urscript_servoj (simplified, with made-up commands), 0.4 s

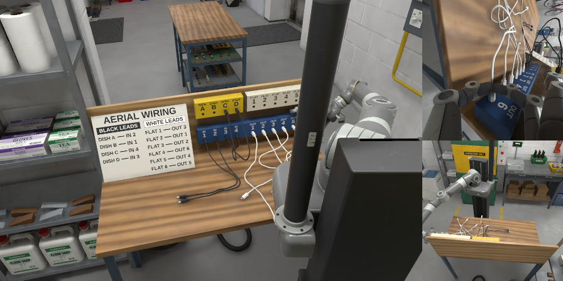R joints 37 105 86 31 -86 120 -154, 698 -50 83, -21 77 -60, -15 58 80, 0, tips 0 -13 159, 30 109 169, 0 9 161, -30 109 168. Torso joints 882. Base. Camera -558 301 944, 80 7 -59, 5 -100 -4
servoj([0.6436, 1.8244, 1.5045, 0.5435, -1.5010, 2.0869, -2.6866])
rq_move(255)
set_thumb([0.000, -0.013, 0.159])
set_index([0.030, 0.109, 0.169])
set_middle([0.000, 0.009, 0.161])
set_ring([-0.030, 0.109, 0.168])
set_torso([0.882])
set_base([0.000, 0.000, 0.0000])

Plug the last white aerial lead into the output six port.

servoj([0.6784, 1.8261, 1.5109, 0.6065, -1.4940, 2.0563, -2.6498])
set_thumb([0.000, -0.002, 0.151])
set_index([0.030, 0.103, 0.172])
set_middle([0.000, -0.008, 0.150])
set_ring([-0.030, 0.103, 0.172])
set_base([0.000, 0.000, 0.0005])
